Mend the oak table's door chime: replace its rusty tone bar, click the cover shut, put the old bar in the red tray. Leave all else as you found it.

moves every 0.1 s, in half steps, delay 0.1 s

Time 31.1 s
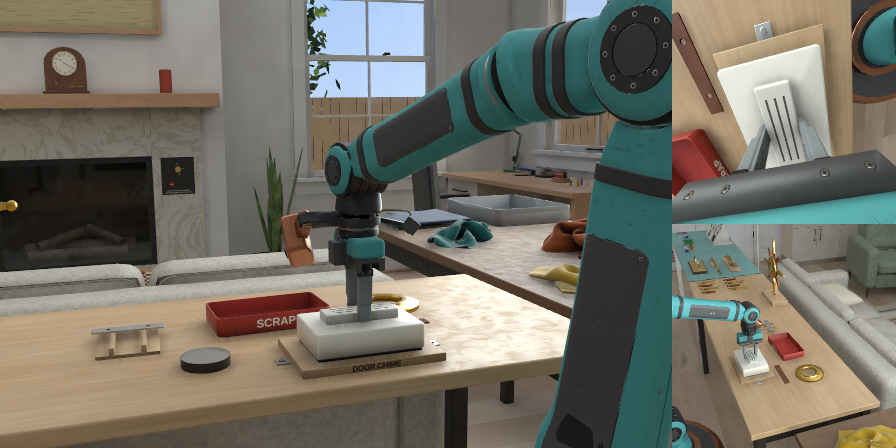C509 R507580515500600500529500404039

R500520500
R500528500
R500536500
hold
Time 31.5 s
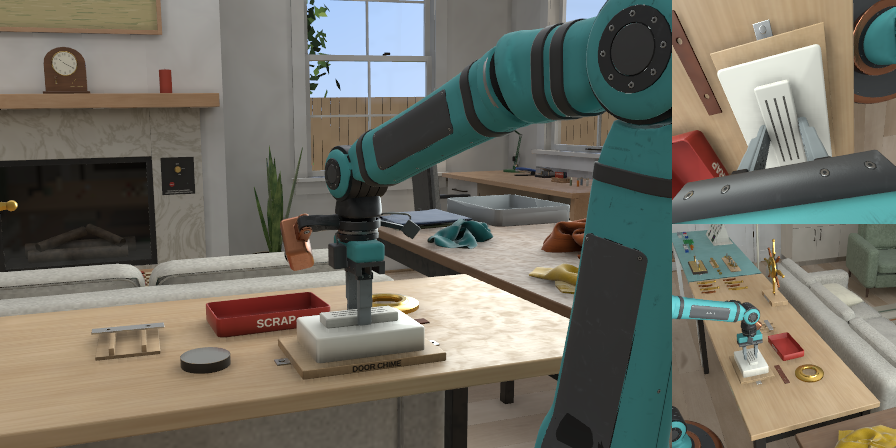C509 R507580515500600500529500404039

hold
R501524498
R501514498
R501506498
R501498498
R501496498
R501494498
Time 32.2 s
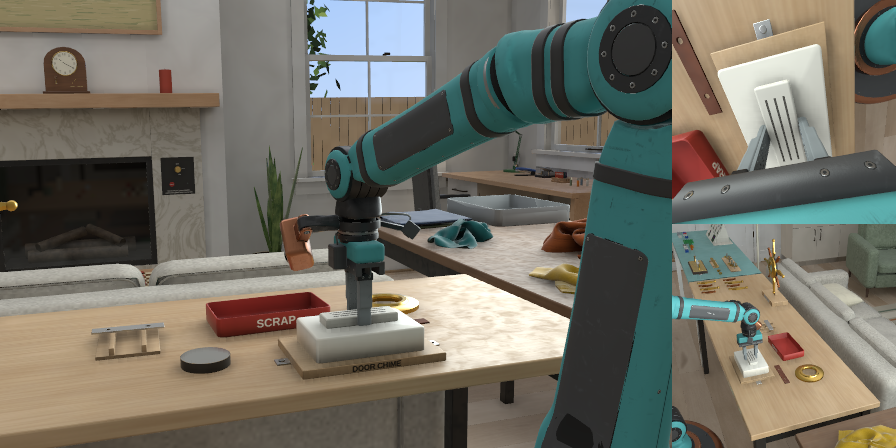C509 R507580515500600501529501404039

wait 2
R501496498498502499513
R501498498
hold
R502500499500500500500
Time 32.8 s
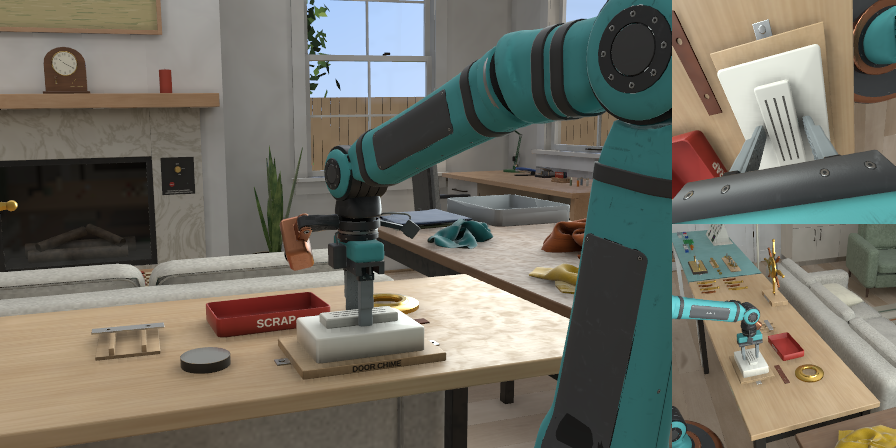C509 R507580515500600500529500404052

R502498499
R502494499
R501478498
R502462501
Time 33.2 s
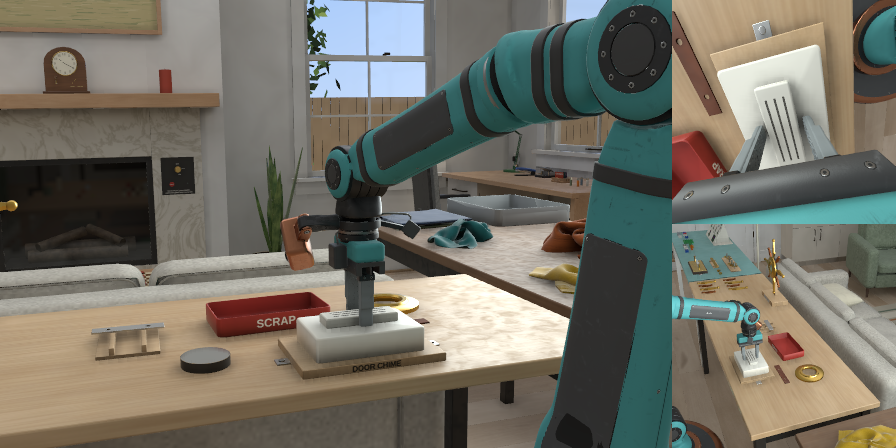C509 R507580515500600500529500404052

R505450512
R513452528500500500489
R526466560
R538482591
